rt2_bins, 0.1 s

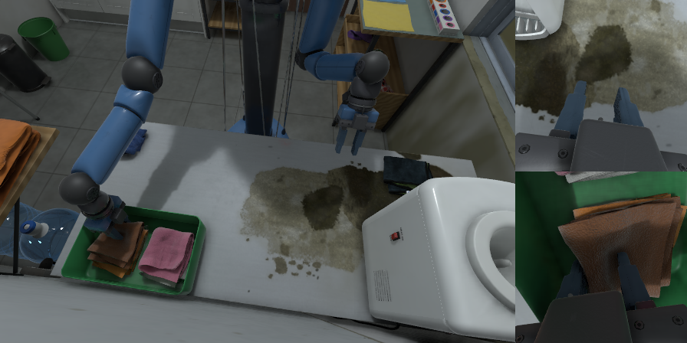R 691 -318 811, 17 0 -99, 99 0 17, 40. L 390 320 951, 53 0 -85, 0 -100 0, 36. Base. Camera 806 102 1540, -45 -5 -89, -15 99 2

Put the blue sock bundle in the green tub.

0 128 128 129 128 128 128 146 128 128 128 128 128 128 156 128 128 128
